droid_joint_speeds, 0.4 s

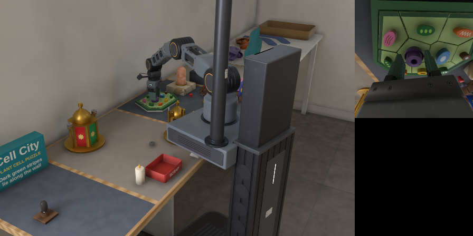R joints 15 74 51 0 55 -39, 646 -160 845, 0 0 -100, 41 -91 0, 46. Torso joints 577. Base. Camera -826 1146 1693, 63 -63 -45, -71 -70 0

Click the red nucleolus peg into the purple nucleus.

[0.09, -0.41, 0.40, 0.00, 0.01, -0.09, 0.51, 0.000, 0.000, 0.000, 0.000]
